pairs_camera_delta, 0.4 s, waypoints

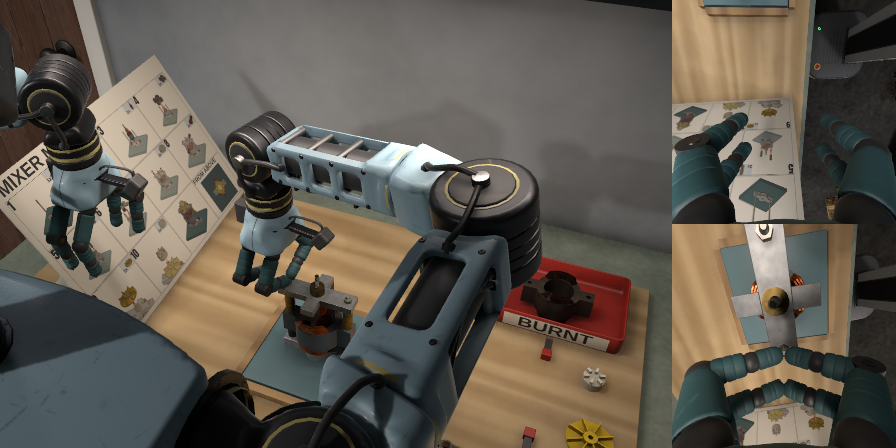R -81 80 905, 2 77 63, -51 55 -66, 1, tips 19 -8 108, 19 9 108, -19 6 108, -19 -7 108. L -306 23 867, 2 77 64, -39 59 -70, 74, tips 18 45 131, 19 -45 131, -19 -45 131, -19 45 131. Base. Camera 780, -1 -77 -64

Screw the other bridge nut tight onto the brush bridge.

R: position x=+13 y=-5 z=+8 rotation rx=+1.0 ry=+37.8 rz=+31.1 grip=-1 thumb thumb_x=+0 thumb_y=+2 thumb_z=-1 index index_x=+0 index_y=-3 index_z=-2 middle middle_x=+0 middle_y=-2 middle_z=-1 ring ring_x=+0 ring_y=+2 ring_z=-1 | L: position x=+0 y=+0 z=+0 grip=+1 thumb thumb_x=+0 thumb_y=+0 thumb_z=+0 index index_x=+0 index_y=+0 index_z=+0 middle middle_x=+0 middle_y=+0 middle_z=+0 | base forward=+0 left=+0 turn_left=+0.0
